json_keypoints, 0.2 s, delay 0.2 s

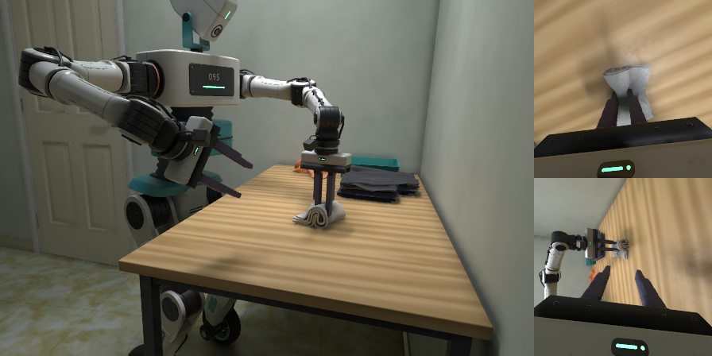R 499 -280 946, 10 86 -51, -6 -50 -86, 58. L 562 5 813, 0 0 -100, -100 -9 0, 20. Base. Camera 997 -857 1120, -58 79 -22, 80 59 2
{"right": {"points": [486.8, -382.3, 1007.0, 501.8, -259.9, 980.0, 497.0, -299.2, 912.5]}, "left": {"points": [561.4, 5.2, 933.1, 541.7, 3.4, 813.0, 582.0, 7.1, 813.1]}, "base": [0.0, 0.0, 0.000]}

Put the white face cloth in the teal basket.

{"right": {"points": [487.0, -382.3, 1006.9, 502.0, -259.9, 980.0, 497.2, -299.2, 912.4]}, "left": {"points": [561.5, 5.2, 957.4, 545.8, 3.7, 837.3, 577.5, 6.6, 837.4]}}
